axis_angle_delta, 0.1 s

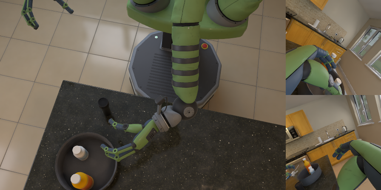R 378 -451 232, 63 61 -49, 77 -58 27, 118, tips 15 -28 141, 23 110 144, 6 110 144. L 725 -161 173, 8 -94 -34, -99 -3 -14, 73, tips 15 4 145, 23 -85 144, 6 -85 144. Camera 900 -5 1033, -35 -9 -93, -22 98 -1

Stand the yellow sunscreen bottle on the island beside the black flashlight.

right position: 0.0 0.0 0.0; rotation: -0.62 -0.74 0.26 0.1
left position: 6.5 -0.2 1.3; rotation: 0.81 -0.32 0.50 10.6; thumb: 0.0 0.0 0.0; index: 0.0 0.0 0.0; middle: 0.0 0.0 0.0
